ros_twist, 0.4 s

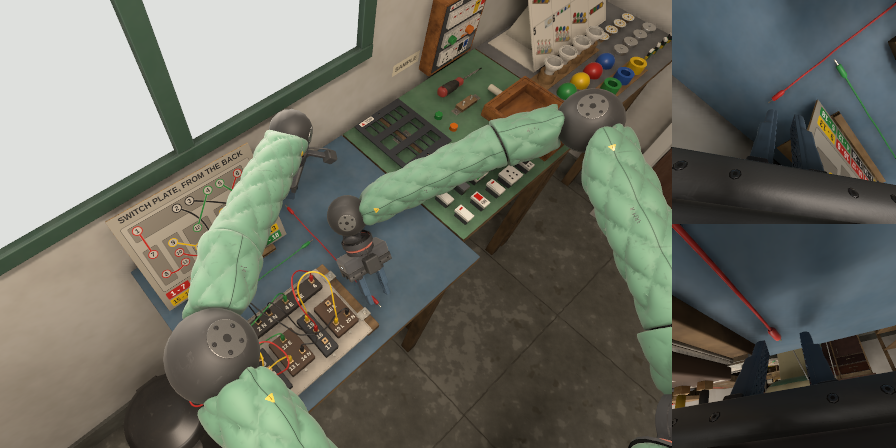R 634 -115 26, -65 9 -75, -14 -99 0, 36. L 940 -112 114, 4 3 -100, -60 80 0, 17. Base. Camera 394 245 1028, 38 -35 -86, -66 -75 2

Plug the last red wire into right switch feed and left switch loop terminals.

right_twist: {linear: {x: -0.001, y: 0.000, z: -0.023}, angular: {x: 0.02, y: 0.12, z: 0.01}}
right_gripper: {position: 0.036}
left_twist: {linear: {x: -0.002, y: 0.000, z: 0.002}, angular: {x: 0.00, y: 0.00, z: 0.00}}
left_gripper: {position: 0.017}
cmd_vel: {linear: {x: 0.000, y: 0.000}, angular: {z: 0.000}}
